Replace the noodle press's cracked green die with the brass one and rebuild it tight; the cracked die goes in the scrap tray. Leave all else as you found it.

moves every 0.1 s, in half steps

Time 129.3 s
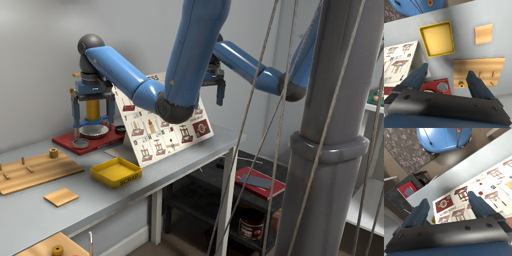C522 R523612575500600500413500451094e585577530 L433613516500600500413500451094e496579473

R500500500500500500484 L500500500500500500460
R514502501502494501500 L505494506502504504460
R536506505500484503500 L511486516506512509460
R558512509501474506500 L522474527509520512500
R573516513502468507500 L534462541509528512460
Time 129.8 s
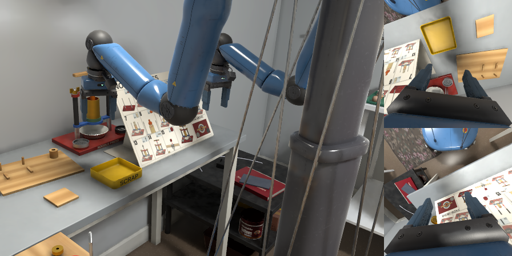C522 R532614576497600501421498439078e591579528 L436609521493600505408496462067e499580473

R582516515504464508500 L539456548509534514474
R585516514505464506500 L541456549509536514500
R581516512504464505500 L539458550507534513500
R580518514504462505500 L537456551507534513500
R580518514502462507500 L537456551510536513500
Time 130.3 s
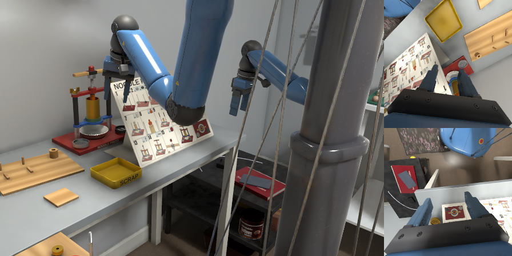C522 R555619580489599501447495415078e605582518 L447596535483597517402484493049e502580474

R581516512502462507500 L539456550510536513500
R581516512505464506500 L541456549507534513500
R583518513505464506500 L539456550507534513500
R583516513504462505500 L541456552507534513500
R581516512504462505500 L541458552507534513500
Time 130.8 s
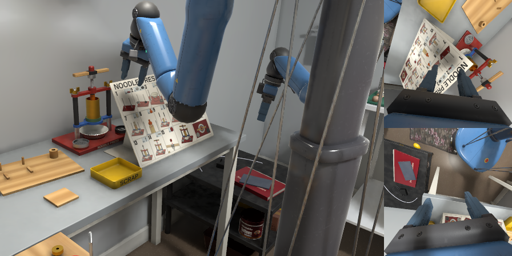C522 R578624584482598499481496402078e609582509 L459584549478593530408470524049e503580478

R580518514504462505500 L536462555506536512500
R581518512502462507500 L531470559504536511500
R581516512502464507500 L525478562499536512500
R580516514504464505500 L523486565494536511500
R573514513504466505500 L519494570491534508500
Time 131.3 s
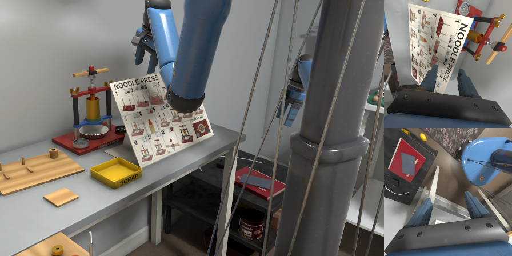C522 R600628588476597495516499401078e608582511 L466578567480591537425462554049e502577488

R561512509502472504500 L515498572488534509500
R541508506502482501500 L511498561488532509500
L508500542488526506500
R503500500501498498500 L504500521490516503500
R498498499 L501498506
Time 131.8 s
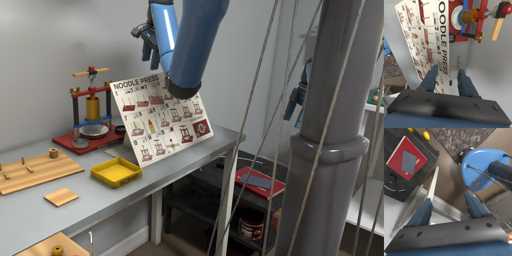C522 R607630589475597493527500404078e608582515 L469578579483594531442465574049e500572501

R498498499500500500500
hold
hold
B502500503
B507499511
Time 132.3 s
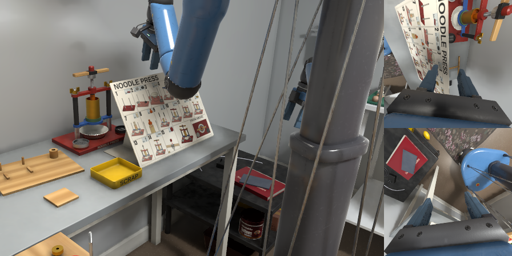C522 R606630590475597493528500404078e608582515 L468577579483593531441465573049e499572501

B514498522
B521498533
B526498541
B530497547
B533497551
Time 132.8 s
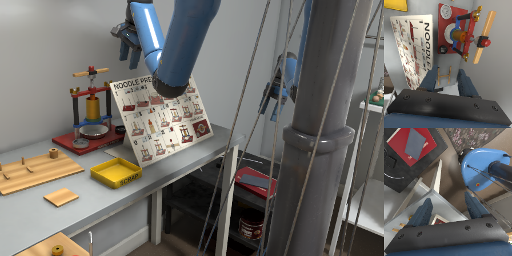C522 R582630606476597489541500409078e597582530 L447578575479594528431465563049e491572502

B534497553
B533497553
B530498550
B527498544
B523498537
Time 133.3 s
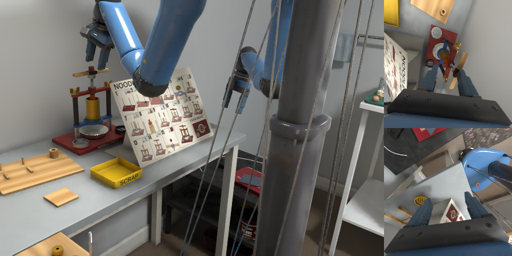C522 R548630621479597485558500418078e576582550 L421578565474594524420465549049e478572502

B518498528
B511499518
hold
hold
hold
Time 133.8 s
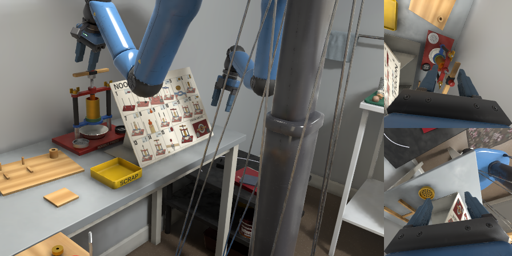C522 R540630623480597484561500421078e569582555 L416578562473594523418465546049e474572501

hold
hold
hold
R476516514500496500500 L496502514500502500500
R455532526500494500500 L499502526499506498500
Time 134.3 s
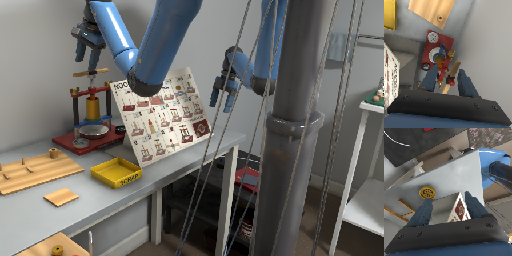C522 R539631624480597484562500422078e569582556 L416578563473594523419465546049e474571502

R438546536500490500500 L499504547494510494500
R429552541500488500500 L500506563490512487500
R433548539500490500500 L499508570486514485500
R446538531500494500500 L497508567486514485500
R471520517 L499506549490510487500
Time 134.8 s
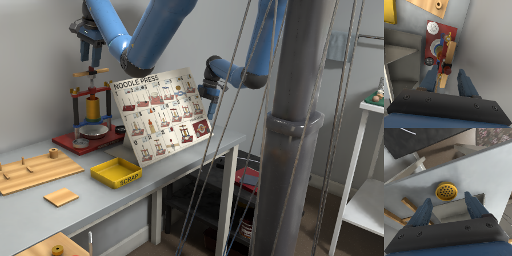C522 R521645635482597481569499428078e563580571 L415580581487598515422481559049e467562515

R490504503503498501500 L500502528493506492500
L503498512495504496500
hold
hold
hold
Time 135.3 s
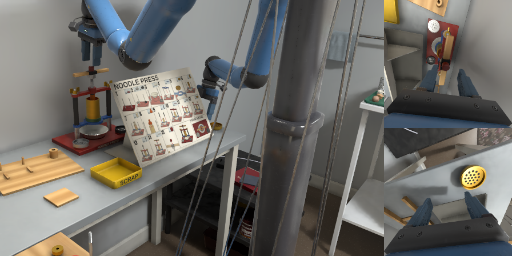C522 R520645634482597482570500428078e562580572 L416580583490599512423485562049e465558519

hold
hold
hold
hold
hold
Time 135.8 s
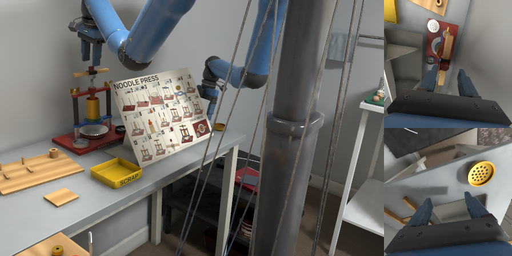C522 R520645635482597482570500428078e562580572 L415580583490599512423485562049e465558519

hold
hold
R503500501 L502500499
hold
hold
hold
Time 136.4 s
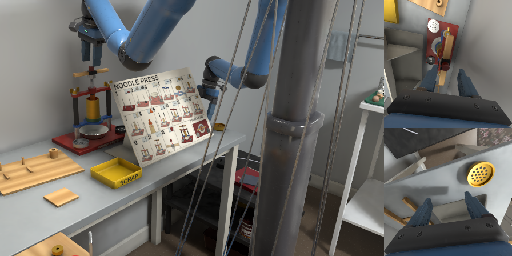C522 R521645635482597482570500428078e562580572 L416580583490599512423485562049e465558519

R517498490 L499498498
R540498481
R568500470
R584500462
R575500466
